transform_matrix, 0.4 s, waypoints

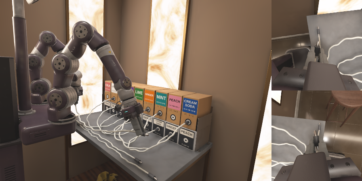R 282 -495 195, 17 -40 -90, -95 -31 -4, 16. L 280 194 189, 13 40 -91, 95 -32 0, 15. Base. Camera -201 -951 488, 69 71 -16, 72 -69 5
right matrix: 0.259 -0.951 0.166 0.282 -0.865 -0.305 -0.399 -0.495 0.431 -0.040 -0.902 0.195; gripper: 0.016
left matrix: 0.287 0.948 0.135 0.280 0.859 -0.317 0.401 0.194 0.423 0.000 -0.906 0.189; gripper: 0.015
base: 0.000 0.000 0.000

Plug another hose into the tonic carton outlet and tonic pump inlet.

right matrix: 0.277 -0.946 0.167 0.272 -0.858 -0.322 -0.400 -0.495 0.433 -0.032 -0.901 0.201; gripper: 0.000
left matrix: 0.302 0.944 0.130 0.272 0.856 -0.329 0.399 0.194 0.419 -0.009 -0.908 0.197; gripper: 0.000
